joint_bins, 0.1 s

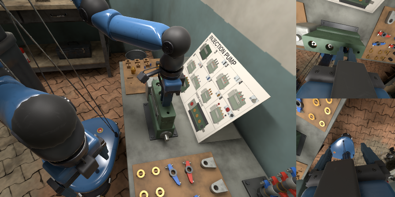R joints 30 -8 121 0 -113 0, 333 -360 182, 0 0 -100, -50 -87 0, 94. L joints -35 33 64 0 -97 49, 526 -101 175, 0 0 -100, 23 -97 -1, 16. Torso joints 795. Base. Camera 476 -474 590, -2 67 -74, 100 7 3

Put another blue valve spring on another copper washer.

128 128 128 128 128 128 255 129 126 136 128 122 129 44 128 128 128 128
